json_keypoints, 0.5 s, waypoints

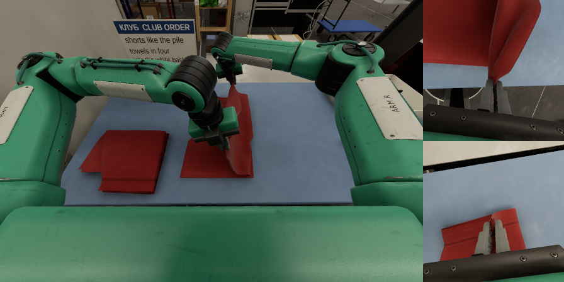R 774 -109 115, 35 -32 -88, -12 -95 29, 7. L 347 -38 185, 0 -34 -94, 1 -94 34, 4. Base. Head 0 55. Camera 128 0 527, 57 0 -82, 0 -100 0
{"right": {"points": [731.9, -71.0, 221.1, 775.7, -96.2, 111.4, 772.3, -121.9, 119.3]}, "left": {"points": [346.9, 2.3, 298.3, 347.5, -49.3, 189.3, 347.3, -26.8, 181.3]}, "base": [0.0, 0.0, 0.000], "head": [-0.002, 0.959]}

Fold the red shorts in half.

{"right": {"points": [732.4, -44.6, 200.5, 775.4, -79.1, 93.1, 771.4, -104.2, 103.0]}, "left": {"points": [346.9, 36.6, 265.5, 347.6, -21.2, 159.9, 347.4, -2.9, 151.7]}}
